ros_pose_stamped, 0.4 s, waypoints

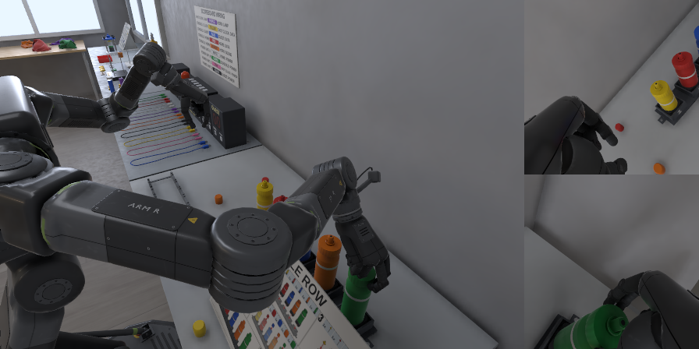R 502 -487 199, 1 0 -100, -13 -99 0, 47, tips 14 14 125, 25 75 126, 6 77 125, -10 43 56, -22 42 50. L 452 117 351, 0 0 -100, -91 42 0, 8, tips 15 -30 125, 15 -63 126, 6 -43 75, -10 -40 66, -22 -39 59. Base. Camera 82 -684 732, 51 66 -56, 79 -62 -1
right_pose: {position: {x: 0.5023, y: -0.4867, z: 0.1993}, orientation: {x: 0.998, y: -0.064, z: 0.007, w: 0.001}}
right_gripper: {position: 0.0473}
right_thumb: {thumb_x: 0.0143, thumb_y: 0.0137, thumb_z: 0.1245}
right_index: {index_x: 0.0246, index_y: 0.0750, index_z: 0.1256}
right_middle: {middle_x: 0.0061, middle_y: 0.0769, middle_z: 0.1252}
right_ring: {ring_x: -0.0099, ring_y: 0.0432, ring_z: 0.0556}
right_little: {little_x: -0.0220, little_y: 0.0418, little_z: 0.0505}
left_pose: {position: {x: 0.4518, y: 0.1169, z: 0.3506}, orientation: {x: 0.537, y: -0.844, z: -0.001, w: 0.000}}
left_gripper: {position: 0.0079}
left_thumb: {thumb_x: 0.0153, thumb_y: -0.0302, thumb_z: 0.1246}
left_index: {index_x: 0.0152, index_y: -0.0631, index_z: 0.1258}
left_middle: {middle_x: 0.0063, middle_y: -0.0432, middle_z: 0.0745}
left_ring: {ring_x: -0.0102, ring_y: -0.0400, ring_z: 0.0659}
left_little: {little_x: -0.0216, little_y: -0.0390, little_z: 0.0594}
base: {forward: 0.0000, left: 0.0000, turn_left: 0.000}

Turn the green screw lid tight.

right_pose: {position: {x: 0.5012, y: -0.4850, z: 0.1984}, orientation: {x: 0.895, y: -0.446, z: -0.001, w: 0.001}}
right_gripper: {position: 0.0326}
right_thumb: {thumb_x: 0.0190, thumb_y: 0.0531, thumb_z: 0.1134}
right_index: {index_x: 0.0219, index_y: 0.0534, index_z: 0.1204}
right_middle: {middle_x: 0.0055, middle_y: 0.0571, middle_z: 0.1191}
right_ring: {ring_x: -0.0100, ring_y: 0.0434, ring_z: 0.0554}
right_little: {little_x: -0.0216, little_y: 0.0419, little_z: 0.0505}
left_pose: {position: {x: 0.4515, y: 0.1166, z: 0.3511}, orientation: {x: 0.537, y: -0.844, z: 0.000, w: 0.001}}
left_thumb: {thumb_x: 0.0152, thumb_y: -0.0303, thumb_z: 0.1246}
left_index: {index_x: 0.0158, index_y: -0.0627, index_z: 0.1257}
left_middle: {middle_x: 0.0062, middle_y: -0.0433, middle_z: 0.0738}
left_ring: {ring_x: -0.0103, ring_y: -0.0400, ring_z: 0.0661}
left_little: {little_x: -0.0215, little_y: -0.0390, little_z: 0.0595}
base: {forward: -0.0002, left: 0.0000, turn_left: 0.000}
